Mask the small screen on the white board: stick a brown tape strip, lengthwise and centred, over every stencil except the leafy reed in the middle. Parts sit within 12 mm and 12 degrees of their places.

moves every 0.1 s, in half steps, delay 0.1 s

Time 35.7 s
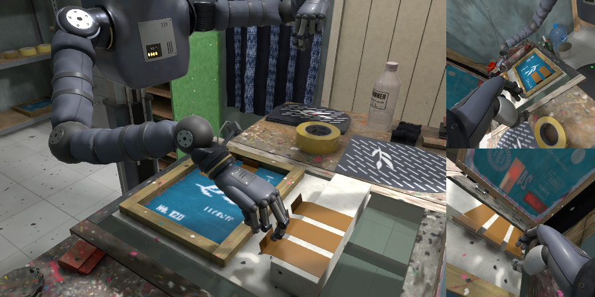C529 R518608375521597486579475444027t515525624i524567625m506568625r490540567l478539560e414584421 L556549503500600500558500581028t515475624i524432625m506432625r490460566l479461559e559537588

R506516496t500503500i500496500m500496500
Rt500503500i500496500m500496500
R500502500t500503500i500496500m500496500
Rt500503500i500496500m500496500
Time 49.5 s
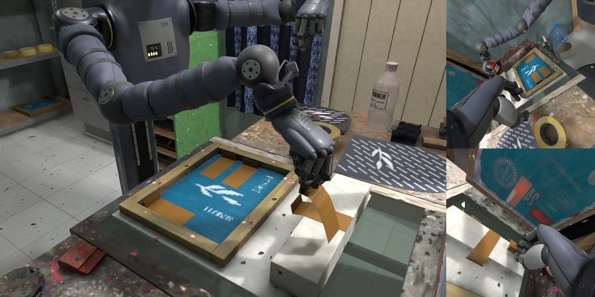C529 R536584383500600500582500443000t516540624i523552625m506551624r490542556l478541551e445562422 L556549503500600500558500581028t515475624i524432625m506432625r490460566l479461559e559537588

R441512538
R428516547
R421518553e422544487
R418518554
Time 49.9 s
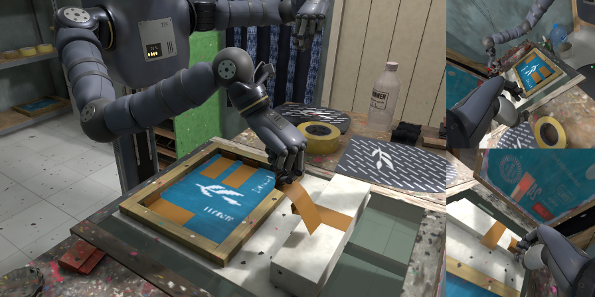C529 R524587391500600500582500443000t516540624i523552625m506551624r490542556l478541551e432572420 L556549502500600500558500581028t515475624i524432625m506432625r490460566l479461559e559537588

R418518556
R418520556
R420520555
R429526550
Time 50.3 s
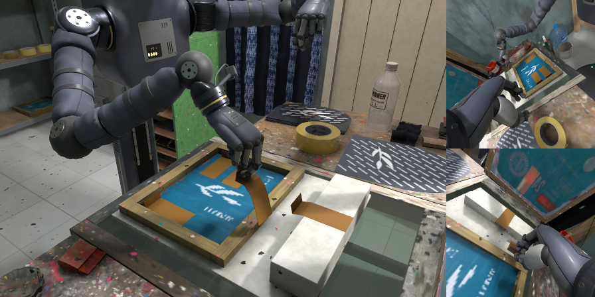C529 R506591403501600500582499443000t516540624i523552625m506551624r490542556l478541551e415580419 L556549503500600500558500581028t515475624i524432625m506432625r490460566l479461559e559538588

R438534541
R452546530
R466552524
R475548519
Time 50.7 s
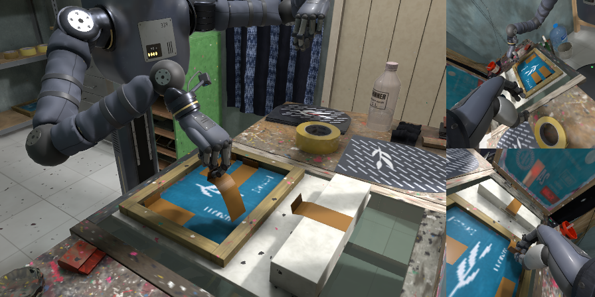C529 R493599413500600500582500443000t516540624i523552625m506551624r490542556l478541551e400586421 L556549503500600500558500581028t515475624i524432625m506432625r490460566l479461559e559538588

R480542513
R487530509t500510496i499493497m500495498r500501499
R490516506
R494508504
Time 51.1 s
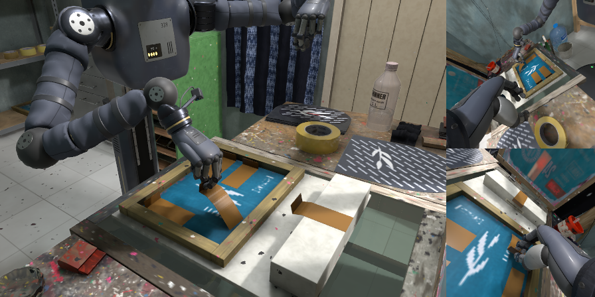C529 R488608416500600500582500443000t516540624i523552625m506551624r490542556l478541551e393589424 L556549503500600500558500581028t515475624i524432625m506432625r490460566l479461559e559538588

hold
hold
hold
R499504502
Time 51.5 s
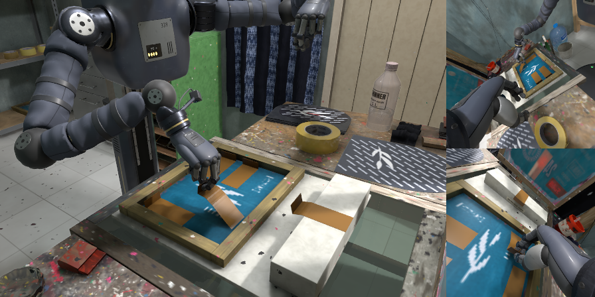C529 R487609416500600500582500443000t515539624i523551624m507551624r490543556l478541551e392589425 L556549503500600500558500581028t515475624i524432625m506432625r490460566l479461559e559537588

R496510503500498500500
R493520505
R489528508
R488534507
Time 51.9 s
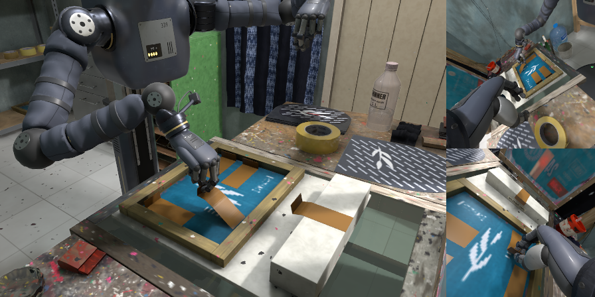C529 R487611417500600500583500444000t515539624i523551624m507551624r490543556l478541551e390590425 L556549503500600500558500581028t515475624i524432625m506432625r490460566l479461559e559537588

R488536507
R490534506
R494528504
R497520501
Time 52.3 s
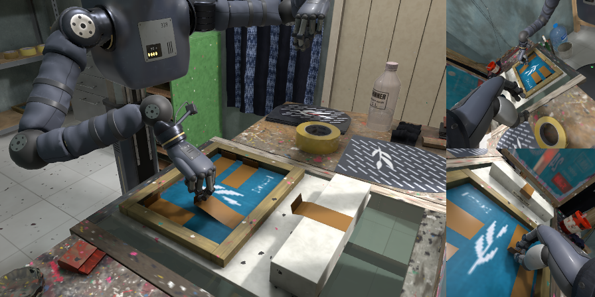C529 R484619419500600500583500444000t515539624i523551624m507551624r490543556l478541551e386592428 L556549503500600500558500581028t515475624i524432625m506432625r490460566l479461559e559537588

R497514501
hold
hold
hold
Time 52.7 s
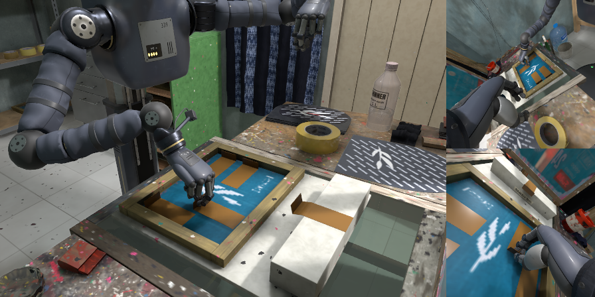C529 R484622419500600500583500444000t515539624i523551624m507551624r490543556l478541551e385592429 L556549503500600500558500581028t515475624i524432625m506432625r490460566l479461559e559537588

R500496500t500506499i499497499m499497499
R500492500t499500500i500499500m500499500
R500482500t500499500i500502500m500502500
R500474500t500497500i500503500m501503500
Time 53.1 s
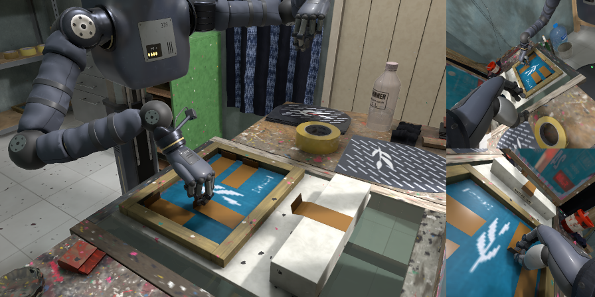C529 R484621419500600500583500444000t515538624i523551625m507551625r490543556l478541551e385592429 L556549503500600500558500581028t515475624i524432625m506432625r490460566l479461559e559537588

R501466498t500497500i500504500m500504500
R506464496t500492500i501509500m500511500r500499502l500499502
R520474487t500489500i501514500m500516499r500497503l501497503
R533490478t500491500i500514500m499514500r500498506l500498505
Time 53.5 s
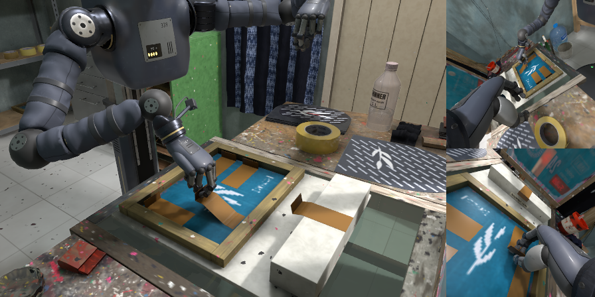C529 R485614418500600500583500444011t515533624i524558624m507559625r490542557l478541552e387591427 L556549503500600500558500581028t515475624i524432625m506432625r490460566l479461559e559537588

R543506470i500508501m499507501r500499504l500499503
R546518469m499501501l500500502
R533532478r500501504l501501503
R517544488i500499500m500499500e506506505
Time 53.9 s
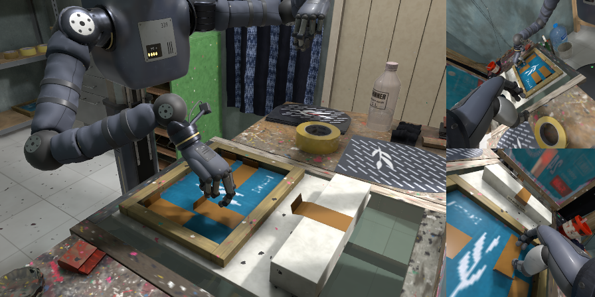C529 R494616412500600500583501444029t515526624i524569625m506569625r490541561l478539556e396591426 L556549502500600500558500581028t515475624i524432625m506432625r490460566l479461559e559537588

R506542496
R501528498r500500502l500500502
R500516500r500499501
hold
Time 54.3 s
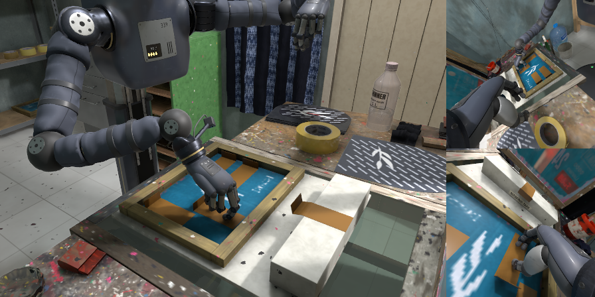C529 R495623411500600500583500444028t515525624i524568625m506568625r490541565l479540559e397593427 L556549503500600500558500581028t515475624i524432625m506432625r490460566l479461559e559537588

hold
hold
R498492499
R500478500
R512460497499502497500
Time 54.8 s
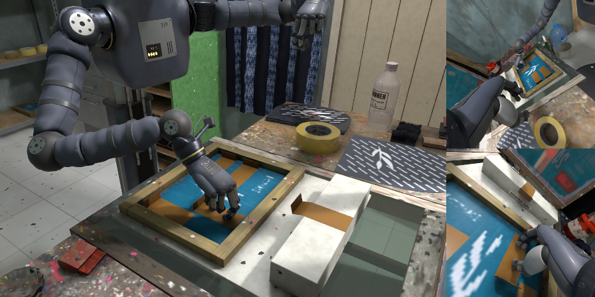C529 R495623411500600500583500444028t515525624i524568625m506568625r490540566l478540559e397592427 L556549503500600500558500581028t515475624i524432625m506432625r490460566l479461559e559538588

R527448495496502494500
R548448492493500492500
R570456489492500489500
R584464487491500487500
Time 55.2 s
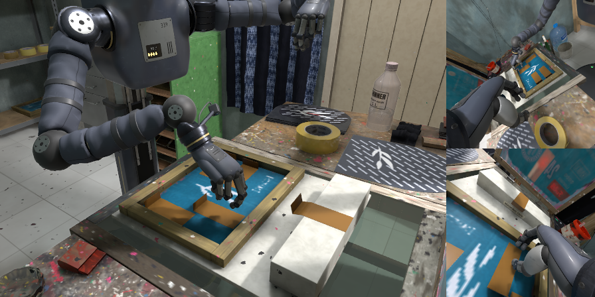C529 R502613409504600497582495443028t515525624i524568625m506568625r490540566l478540559e403591425 L555549503500600500558500581028t515475624i524432625m506432625r490460566l479461559e559537588

R589468485490498484500
R587472485488498483500
R583478485489500486500
R575490487492502489500
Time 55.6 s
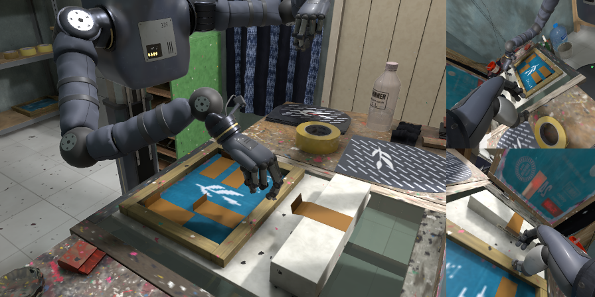C529 R521606406515598490581482445028t515525624i524568625m506568625r490540566l478540559e418589426 L556549503500600500558500581028t515475624i524432625m506432625r490460566l479461559e559537588

R562502490495502491500
R544508492496502494500
R525508494
R510504498
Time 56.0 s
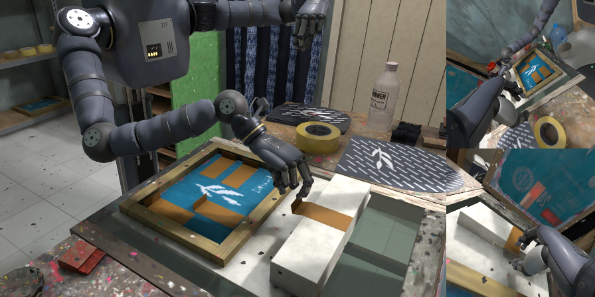C529 R535605403520597486579475445028t515525624i524568625m506568625r490540566l478540559e429588429 L556549503500600500558500581028t515475624i524432625m506432625r490460566l479461559e559537588

hold
hold
R504516497t500504500i500496500m500496500
R507528495t500505500i500495500m500495500
